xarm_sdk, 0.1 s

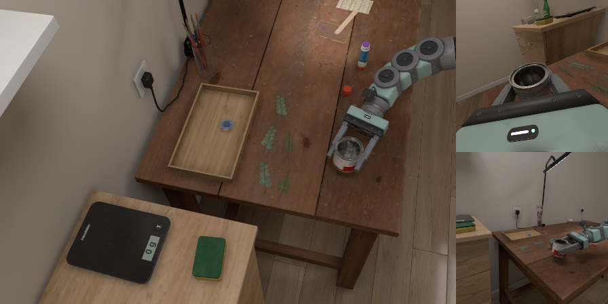R 465 203 841, 32 90 -28, 94 -33 1, 70. Camera 482 854 1898, 24 -48 -84, -95 -28 -11
arm.set_servo_cartesian([465.5, 203.0, 841.5, 178.7, -73.5, 72.0])
arm.set_gripper_position(541)

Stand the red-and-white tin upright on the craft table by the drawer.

arm.set_servo_cartesian([450.1, 205.3, 813.4, 180.3, -73.6, 70.8])
arm.set_gripper_position(448)
